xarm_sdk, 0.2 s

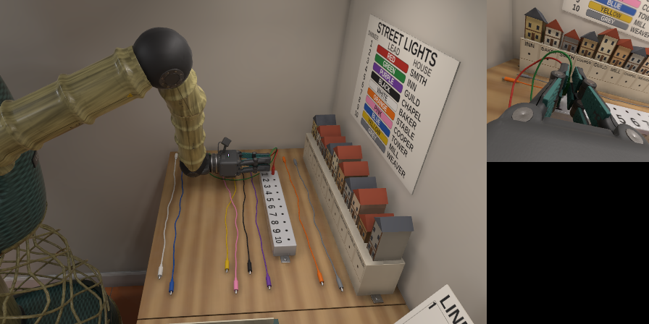R 853 -70 91, 97 -25 -1, -25 -97 -1, 9. Base. Camera 483 -939 718, 27 79 -55, 95 -32 1
arm.set_servo_cartesian([853.3, -70.2, 90.8, -151.5, -89.3, -42.8])
arm.set_gripper_position(70)
base.move(0.0, 0.0, 0.0)

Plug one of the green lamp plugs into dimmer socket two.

arm.set_servo_cartesian([849.4, -89.0, 100.6, -152.4, -89.3, -42.0])
arm.set_gripper_position(3)
